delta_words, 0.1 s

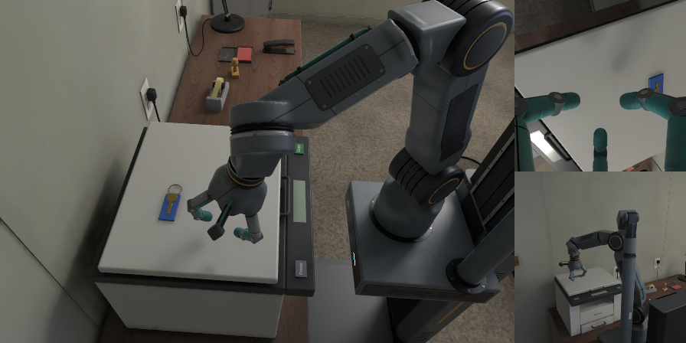R -42 581 380, -22 97 11, -61 -22 76, 53, tips 0 -35 136, 29 17 135, -29 17 135. Camera 960, 2 76 64, 100 -2 0

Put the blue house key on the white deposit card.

R left 48 down 1 away 23 tipnear 6 cw 19 tipright 3 close 4t500501502i497498499m503498499
